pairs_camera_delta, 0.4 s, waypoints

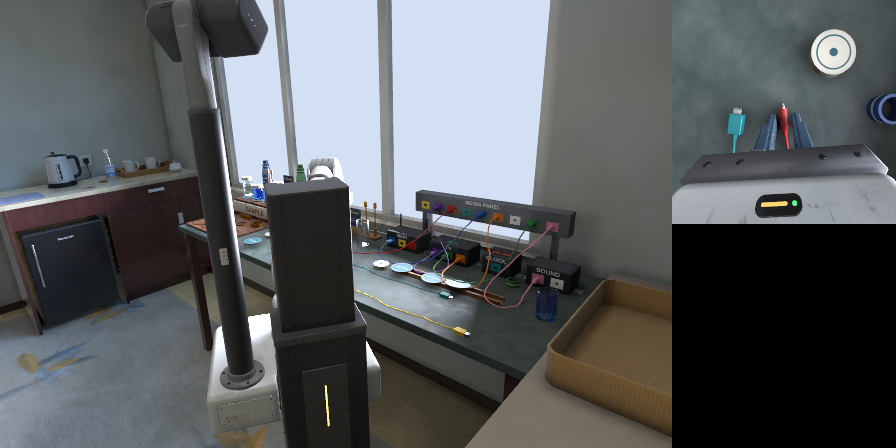R -34 86 1727, -26 84 48, 54 -29 79, 22. Base. Camera 615, -6 -95 -30

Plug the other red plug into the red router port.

position x=+0 y=+0 z=+0 grip=-22 | base forward=+0 left=+0 turn_left=+0.0
